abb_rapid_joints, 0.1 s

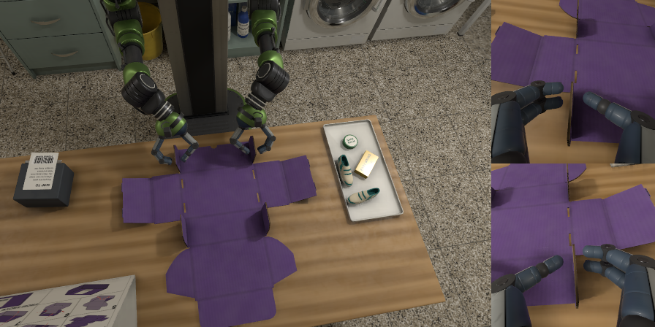R joints -7 -16 120 41 -61 73, 512 -116 50, 72 0 -70, 0 -100 0, 26, tips 0 -22 130, 12 21 131, -12 21 131. L joints -6 -16 119 41 -61 72, 513 119 50, 72 0 -70, 0 -100 0, 26, tips 0 22 130, 12 -21 130, -12 -21 131. Torso joints 653. Base. Camera 973 -38 1010, -41 12 -91, 16 98 6
T_ROB_R: MoveAbsJ [-7.2,-16.4,119.5,40.6,-60.6,73.3], vmax, fine, tool0;
T_ROB_R: g_MoveTo 25.8;
T_ROB_R: Set_thumb [0.0,-21.9,129.5];
T_ROB_R: Set_index [11.5,21.0,130.6];
T_ROB_R: Set_middle [-11.5,21.1,130.8];
T_ROB_L: MoveAbsJ [-6.4,-16.3,119.4,41.3,-61.2,72.4], vmax, fine, tool0;
T_ROB_L: g_MoveTo 26.0;
T_ROB_L: Set_thumb [0.0,22.2,129.8];
T_ROB_L: Set_index [11.5,-21.0,130.4];
T_ROB_L: Set_middle [-11.5,-20.8,130.5];
Set_torso [653.2];
Set_base [0.0,0.0,0.0];

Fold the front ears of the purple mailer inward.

T_ROB_R: MoveAbsJ [-7.2,-16.6,119.0,40.8,-60.2,72.8], vmax, fine, tool0;
T_ROB_R: g_MoveTo 17.2;
T_ROB_R: Set_thumb [0.0,-16.9,129.5];
T_ROB_R: Set_index [11.5,15.9,130.6];
T_ROB_R: Set_middle [-11.5,16.1,130.8];
T_ROB_L: MoveAbsJ [-6.4,-16.5,118.9,41.5,-60.7,71.9], vmax, fine, tool0;
T_ROB_L: g_MoveTo 17.3;
T_ROB_L: Set_thumb [0.0,17.2,129.8];
T_ROB_L: Set_index [11.5,-16.0,130.4];
T_ROB_L: Set_middle [-11.5,-15.8,130.5];
Set_base [0.1,0.0,0.0];
